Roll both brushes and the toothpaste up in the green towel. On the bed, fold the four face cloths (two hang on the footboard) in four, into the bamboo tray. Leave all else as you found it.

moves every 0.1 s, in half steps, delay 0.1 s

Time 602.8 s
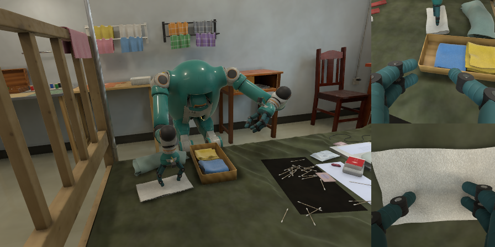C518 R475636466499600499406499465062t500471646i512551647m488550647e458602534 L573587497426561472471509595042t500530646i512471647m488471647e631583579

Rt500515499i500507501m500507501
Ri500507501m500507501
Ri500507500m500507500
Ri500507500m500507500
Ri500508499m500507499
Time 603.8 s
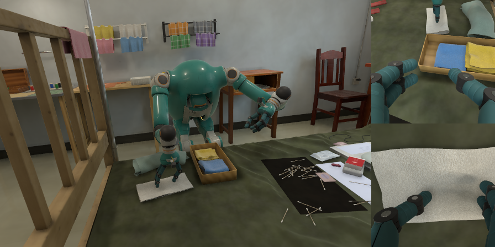C518 R475635466499600499406499465066t500490646i512574647m488573647e458602534 L573587497426561472471509595042t500530646i512471647m488471647e631583579

R498506498
R498510498
R496512499
R498514500
R498512498
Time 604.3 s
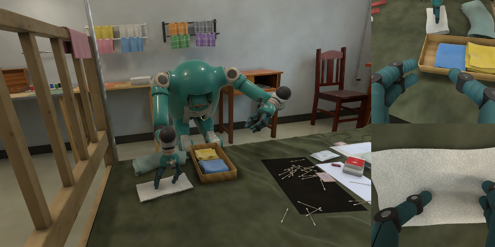C518 R475638465499600499406499465067t500490646i512574647m488574646e457602534 L573587497426561472471509595042t500530646i512471647m488471647e631583579

R498508498
R498506500
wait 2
Ri500499499m500496500
Ri500497500m500495501
Ri500496500m500494501
Ri500494501m500493501
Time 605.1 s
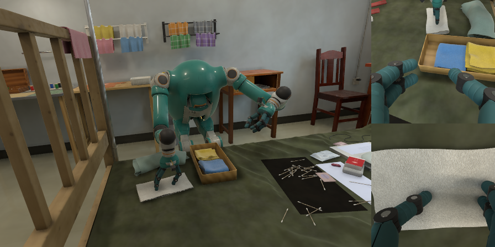C518 R474639465499600499406499465064t500490646i512572646m488570647e457602535 L573587497426561472471509595042t500530646i512471647m488471647e631583579

Ri500493501
Ri500493501m500493500
R500502500i500493500m500493500
Ri500493500m500493500
Ri500493500m500493500
Ri500492500m500494500
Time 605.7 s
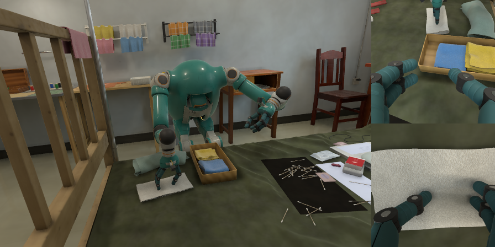C518 R474639465499600499406498465053t500490646i512561647m488559647e457602535 L573587497426561472471509595042t500530646i512471647m488471647e631583579

hold
hold
Rm500498500
Ri500490500m500488500
Ri500483500m500483500
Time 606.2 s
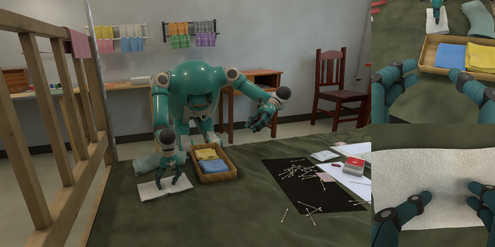C518 R474639465499600499406498465047t500490646i512554647m488554647e457602535 L573587497426561472471509595042t500530646i512471647m488471647e631583579

Ri500484500m500484500
hold
hold
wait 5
Ri500490500m500488500
Ri500486500m500487500
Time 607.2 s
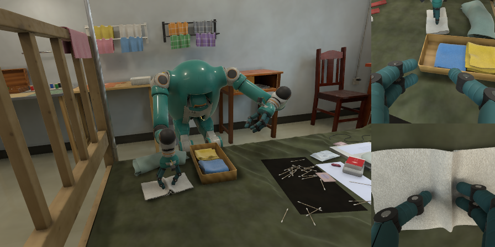C518 R474639465499600499406498465033t500490646i512539647m488539647e457602535 L573587497426561472471509595042t500530646i512471647m488471647e631583579

hold
hold
hold
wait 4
Ri500490500m500490500
hold
